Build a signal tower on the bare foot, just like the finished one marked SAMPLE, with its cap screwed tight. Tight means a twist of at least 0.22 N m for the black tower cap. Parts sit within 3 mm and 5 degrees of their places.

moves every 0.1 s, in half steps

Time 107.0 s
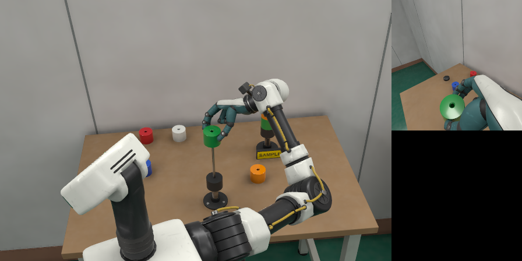C538 R501726543446576463440497580048t515514624i523578625m506577625r490542557l478541552e559730474

R499520497
R499524497
R497536497t501510499m500496499l500500499
R499548497
R499564497t501511499r500501499
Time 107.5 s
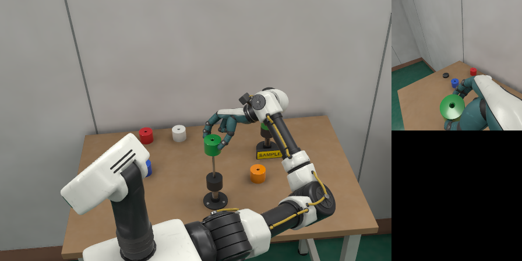C538 R501736543446576463440497580048t515514624i523578625m506576625r490542557l478541552e561732471

R499576497
R499584497
R499582497
R499576497t501509499
R497564497
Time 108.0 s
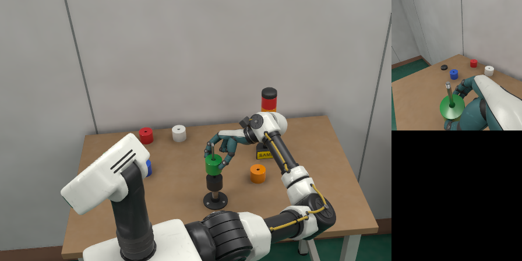C538 R501756543446576463440497580048t516514624i523578625m506576625r490543556l478541551e561739466

R497548497
R499534497t500508500i500496500m500497500
R499518497t500503500i500499500m500499500
R499506497t500499500i500501500m500501500
Rt500497500i500503500m500503500
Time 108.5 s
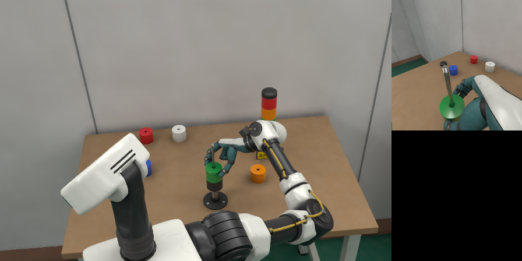C538 R501763543446576463440497580050t516513625i524579625m506577625r490543556l478541551e560742465

Rt500495500i500505500m500505500
Rt499493500i500507500m500508500r500498503l500499501
Rt499496500i500505500r500499503l501498505
Rt499499500r500498507
R506496502500502500500t500497500i500504500m500505500r500500504
